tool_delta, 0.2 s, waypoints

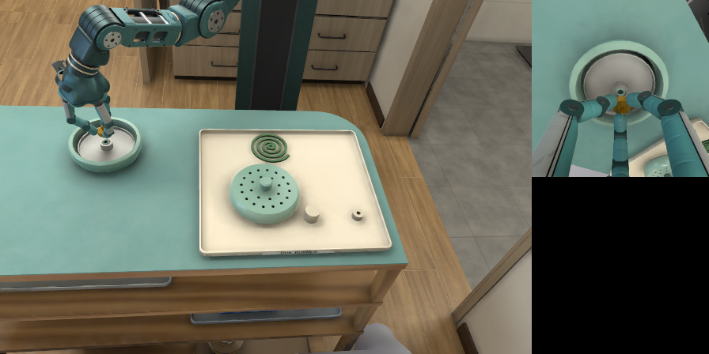R -297 717 757, 13 99 0, 95 -12 30, 19, tips 0 -14 152, 15 9 153, -18 10 152. Base. Camera 1609, 8 74 67, 99 -10 0

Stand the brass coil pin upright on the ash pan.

R500500503501501499486t501508497i486490493m516494492 B500500500
